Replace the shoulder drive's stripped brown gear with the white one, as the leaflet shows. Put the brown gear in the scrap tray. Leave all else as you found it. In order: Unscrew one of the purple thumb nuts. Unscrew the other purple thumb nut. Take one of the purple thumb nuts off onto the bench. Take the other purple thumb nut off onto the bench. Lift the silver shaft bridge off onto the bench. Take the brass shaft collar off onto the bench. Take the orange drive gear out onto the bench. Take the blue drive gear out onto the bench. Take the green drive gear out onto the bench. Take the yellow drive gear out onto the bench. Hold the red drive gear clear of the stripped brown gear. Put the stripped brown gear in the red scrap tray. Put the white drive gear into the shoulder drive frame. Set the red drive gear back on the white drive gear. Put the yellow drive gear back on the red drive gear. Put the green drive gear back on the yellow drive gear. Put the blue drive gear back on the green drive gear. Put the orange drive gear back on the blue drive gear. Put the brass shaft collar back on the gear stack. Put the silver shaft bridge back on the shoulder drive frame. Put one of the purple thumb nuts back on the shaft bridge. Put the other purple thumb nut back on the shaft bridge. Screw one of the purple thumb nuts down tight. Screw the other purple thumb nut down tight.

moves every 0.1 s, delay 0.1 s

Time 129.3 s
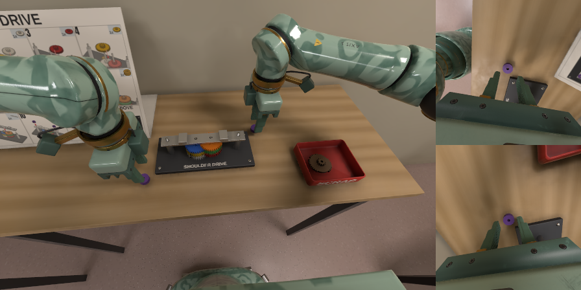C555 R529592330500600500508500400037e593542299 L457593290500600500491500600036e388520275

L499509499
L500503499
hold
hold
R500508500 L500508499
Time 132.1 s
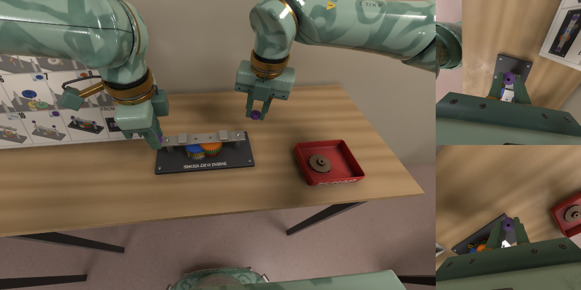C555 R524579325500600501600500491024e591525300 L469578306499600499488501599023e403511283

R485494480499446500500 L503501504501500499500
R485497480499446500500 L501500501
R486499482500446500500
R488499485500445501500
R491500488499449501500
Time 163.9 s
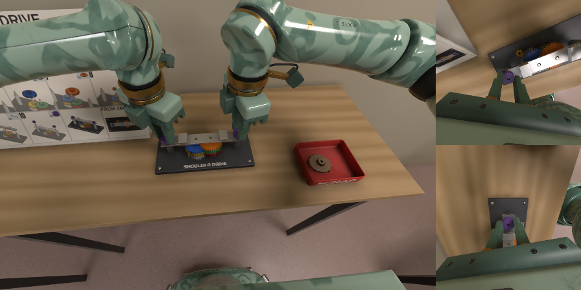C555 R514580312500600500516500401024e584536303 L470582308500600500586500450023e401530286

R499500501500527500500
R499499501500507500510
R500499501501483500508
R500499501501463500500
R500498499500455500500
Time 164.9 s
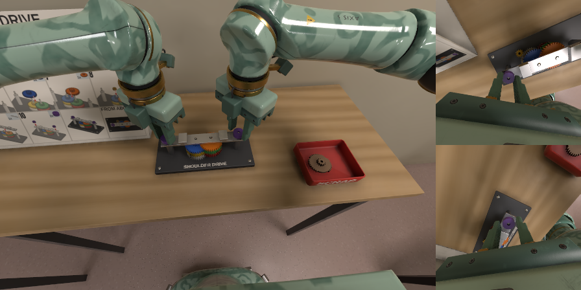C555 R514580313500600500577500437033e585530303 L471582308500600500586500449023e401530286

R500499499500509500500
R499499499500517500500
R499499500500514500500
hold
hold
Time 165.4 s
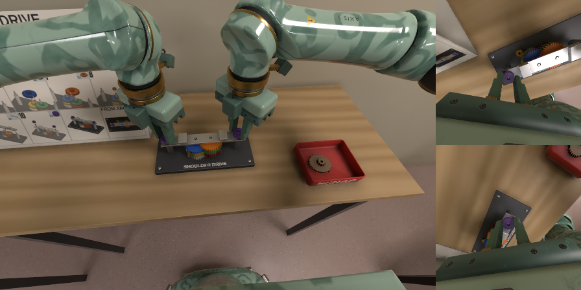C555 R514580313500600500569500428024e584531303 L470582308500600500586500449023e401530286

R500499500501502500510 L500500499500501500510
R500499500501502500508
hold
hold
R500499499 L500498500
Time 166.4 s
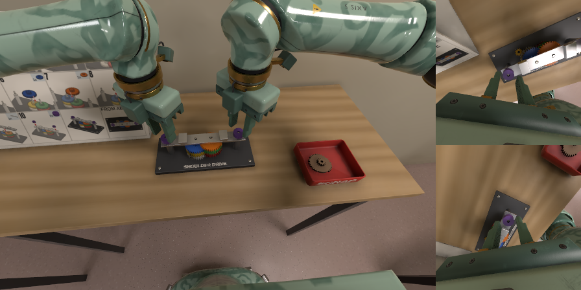C555 R515571311500600501568501426032e585526302 L470573306500600500586500449033e401524285

R519467475e517486492 L495468477
R524476469 L494475469
R526486467 L494483466
R523493471 L494491470
R517497478 L496497476
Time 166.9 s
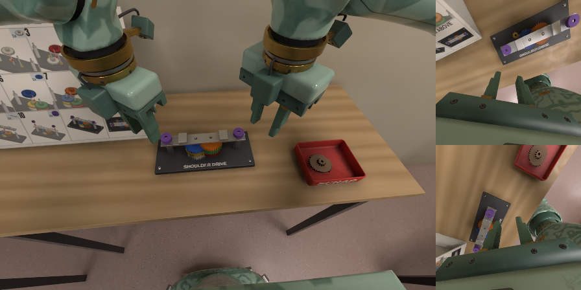C555 R527560296500600501568501426032e597521297 L467561291500600501586500449033e395513280

R509499487 L497499486
R504500494 L499499494
L500500498
R501500499499500500500 L500500499
R500500499
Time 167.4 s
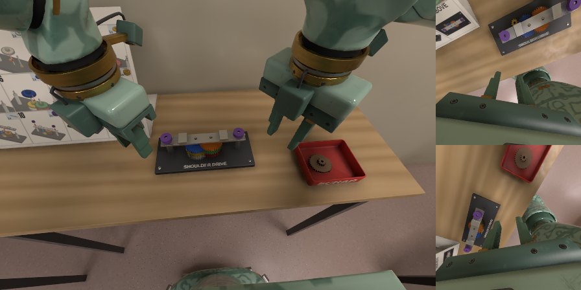C555 R529560292500600501568501426032e599521295 L466561288500600500586500449033e395512278

hold
hold
hold
hold
hold
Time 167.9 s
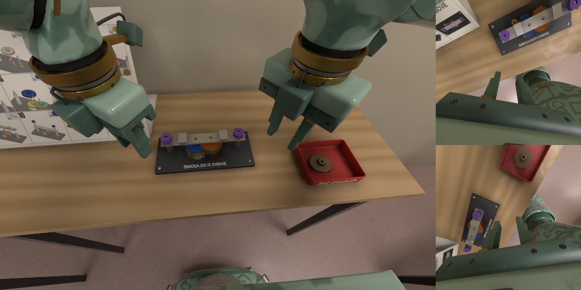C555 R529560292500600500568500426032e599522295 L466561288500600500586500449033e395512278

R500499499
hold
hold
hold
hold
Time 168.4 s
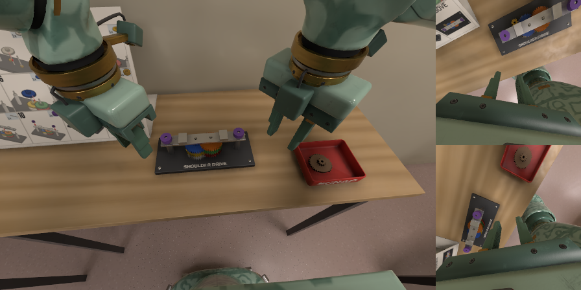C555 R529560292500600500568500426032e599521295 L466561288500600500586500449033e395512278

done
